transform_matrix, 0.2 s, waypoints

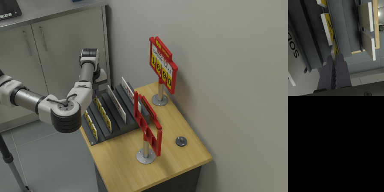R 615 115 93, 0 0 -100, -96 -28 0, 4. Camera 623 -1024 1288, 13 67 -73, 99 -17 1
matrix: 0.278 -0.961 0.001 0.615 -0.961 -0.278 -0.002 0.115 0.002 0.000 -1.000 0.093; gripper: 0.004

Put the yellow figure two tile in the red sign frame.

matrix: 0.270 -0.963 0.009 0.615 -0.963 -0.270 -0.012 0.115 0.014 -0.006 -1.000 0.126; gripper: 0.000
